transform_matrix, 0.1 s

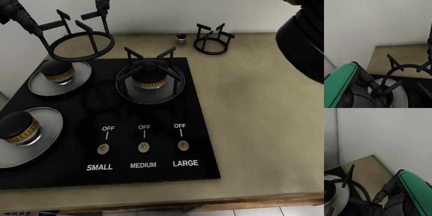R 660 139 161, -19 28 -94, 83 55 0, 0, tips 15 37 124, 17 52 125, 7 45 62, -10 43 56, -22 42 51. L 553 248 159, 19 -28 -94, -83 -55 0, 0, tips 16 -39 124, 17 -54 125, 6 -45 63, -10 -43 56, -22 -42 51. Base. Camera 240 -1 284, 63 -2 -77, -2 -100 1
right matrix: -0.520 0.833 -0.187 0.660 0.786 0.553 0.278 0.139 0.335 -0.002 -0.942 0.161; gripper: 0.000; thumb: 0.015 0.037 0.124; index: 0.017 0.052 0.125; middle: 0.007 0.045 0.062; ring: -0.010 0.043 0.056; little: -0.022 0.042 0.051
left matrix: 0.521 -0.833 0.188 0.553 -0.782 -0.554 -0.285 0.248 0.341 0.001 -0.940 0.159; gripper: 0.000; thumb: 0.016 -0.039 0.124; index: 0.017 -0.054 0.125; middle: 0.006 -0.045 0.063; ring: -0.010 -0.043 0.056; little: -0.022 -0.042 0.051
base: 0.000 0.000 0.000

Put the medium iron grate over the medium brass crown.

right matrix: -0.520 0.833 -0.186 0.661 0.785 0.553 0.279 0.137 0.336 -0.001 -0.942 0.162; thumb: 0.020 0.064 0.112; index: 0.022 0.025 0.111
left matrix: 0.518 -0.835 0.188 0.553 -0.785 -0.551 -0.283 0.247 0.340 -0.001 -0.941 0.160; thumb: 0.017 -0.065 0.112; index: 0.022 -0.027 0.111; little: -0.021 -0.041 0.052
base: 0.001 0.036 -0.001
